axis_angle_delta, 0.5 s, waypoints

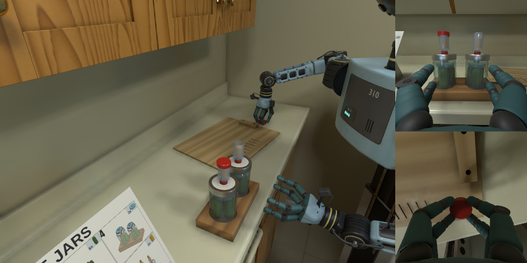R 248 -523 79, 1 -1 -100, -76 -65 -1, 21, tips 19 -19 130, 19 18 130, -19 18 130, -19 -19 130. L 358 76 116, 86 -48 17, -49 -87 0, 96, tips 19 57 131, 19 -56 131, -19 -56 131, -19 56 131. Base. Camera 576 637 622, 1 -89 -46, -100 0 -3

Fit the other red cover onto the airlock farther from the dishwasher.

right position: 7.1 16.6 10.1; rotation: 0.01 0.02 1.00 21.9; gripper: 0.6; thumb: 0.0 0.7 -0.2; index: 0.0 -1.2 -0.5; middle: 0.0 -1.2 -0.5; ring: 0.0 1.3 -0.5
left position: 0.0 0.0 0.0; rotation: -0.14 0.99 -0.04 0.1; gripper: 9.6; thumb: 0.0 0.1 0.0; middle: 0.0 -0.1 0.0; ring: 0.0 0.0 0.0
base: 0.0 0.0 0.0
